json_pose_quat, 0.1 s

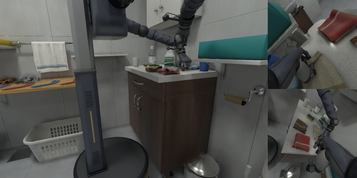R 393 -189 998, 0 1 -100, 48 87 1, 24, tips 17 20 106, 17 75 108, 6 44 75, -10 40 66, -21 39 60. L 585 -35 857, 2 9 -100, 18 98 9, 0, tips 18 -38 104, 19 -57 106, 6 -45 63, -10 -43 56, -22 -42 51. Base. Camera -162 -812 1000, 38 89 -26, 91 -41 -3
{"right": {"position": [0.393, -0.189, 0.998], "rotation": [0.001, 0.250, 0.968, 0.004], "gripper": 0.024, "thumb": [0.017, 0.020, 0.106], "index": [0.017, 0.075, 0.108], "middle": [0.006, 0.044, 0.075], "ring": [-0.010, 0.040, 0.066], "little": [-0.021, 0.039, 0.060]}, "left": {"position": [0.585, -0.035, 0.857], "rotation": [0.007, 0.090, 0.995, 0.046], "gripper": 0.000, "thumb": [0.018, -0.038, 0.104], "index": [0.019, -0.057, 0.106], "middle": [0.006, -0.045, 0.063], "ring": [-0.010, -0.043, 0.056], "little": [-0.022, -0.042, 0.051]}, "base": [0.000, 0.000, 0.000]}

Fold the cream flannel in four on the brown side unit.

{"right": {"position": [0.393, -0.188, 0.998], "thumb": [0.017, 0.019, 0.106], "middle": [0.007, 0.044, 0.075], "little": [-0.021, 0.039, 0.059]}, "left": {"position": [0.585, -0.032, 0.854], "rotation": [0.006, 0.090, 0.995, 0.047], "thumb": [0.019, -0.044, 0.102], "index": [0.020, -0.050, 0.104], "little": [-0.021, -0.041, 0.051]}}
